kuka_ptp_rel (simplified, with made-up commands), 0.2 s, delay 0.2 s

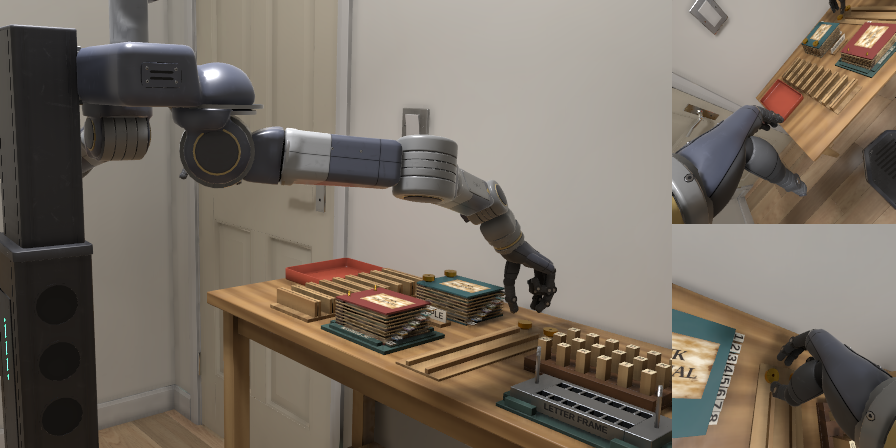R joints 29 84 -105 50 66 -47 52, 710 -265 43, 0 0 -100, 96 -27 0, 35, tips 15 22 124, 24 72 126, 6 72 125, -10 40 67, -21 39 60. L joints 88 79 -45 131 98 -103 27, 307 276 259, -12 0 -99, -96 24 12, 96, tips 15 12 123, 21 -106 124, 4 -106 125, -13 -107 122, -28 -104 102. Torso joints 568. Base. Camera -396 -1170 443, 57 80 -18, 81 -58 2

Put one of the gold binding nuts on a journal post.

R: PTP_REL {A1 -0.11, A2 -0.40, A3 -0.08, A4 -0.14, A5 -0.40, A6 0.25, A7 0.26}
